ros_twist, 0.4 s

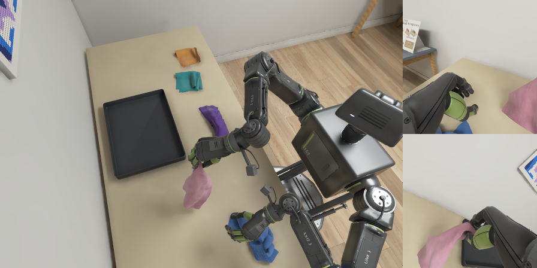R 564 -56 1099, 27 -6 -96, 93 -24 28, 0, tips 16 44 122, 20 58 125, 4 58 124, -13 54 122, -28 56 109. L 503 115 920, 52 -46 -72, -71 -70 -7, 26, tips 15 -26 124, 21 -68 125, 4 -67 125, -12 -68 121, -28 -70 109. Base. Camera 669 256 1835, -17 -49 -85, -95 32 0

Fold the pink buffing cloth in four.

right_twist: {linear: {x: -0.034, y: -0.016, z: 0.003}, angular: {x: 0.01, y: 0.07, z: 0.67}}
right_gripper: {position: 0.000}
right_thumb: {thumb_x: 0.000, thumb_y: 0.000, thumb_z: 0.000}
right_index: {index_x: 0.000, index_y: 0.000, index_z: 0.000}
right_middle: {middle_x: 0.000, middle_y: 0.000, middle_z: 0.000}
right_ring: {ring_x: 0.000, ring_y: 0.000, ring_z: 0.000}
right_little: {little_x: 0.000, little_y: 0.000, little_z: 0.000}
left_twist: {linear: {x: 0.017, y: 0.011, z: 0.008}, angular: {x: 0.01, y: 0.02, z: -0.41}}
left_gripper: {position: 0.026}
left_thumb: {thumb_x: 0.000, thumb_y: 0.000, thumb_z: 0.000}
left_index: {index_x: 0.000, index_y: 0.000, index_z: 0.000}
left_middle: {middle_x: 0.000, middle_y: 0.000, middle_z: 0.000}
left_ring: {ring_x: 0.000, ring_y: 0.000, ring_z: 0.000}
left_little: {little_x: 0.000, little_y: 0.000, little_z: 0.000}
cmd_vel: {linear: {x: 0.000, y: 0.000}, angular: {z: 0.000}}
